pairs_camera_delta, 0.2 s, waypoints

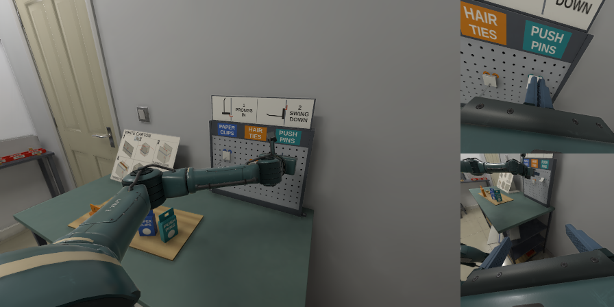R 454 261 97, -37 -5 93, 86 -40 32, 110. L 186 17 662, 42 -14 90, 90 15 -40, 3. Base. Head 39 21. Camera 528, 0 -93 -36

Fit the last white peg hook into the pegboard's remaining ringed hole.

R: position x=+0 y=+0 z=+0 | L: position x=-2 y=+11 z=+2 rotation rx=+7.5 ry=+1.2 rz=-3.3 grip=-3 | base forward=+0 left=+0 turn_left=+0.0
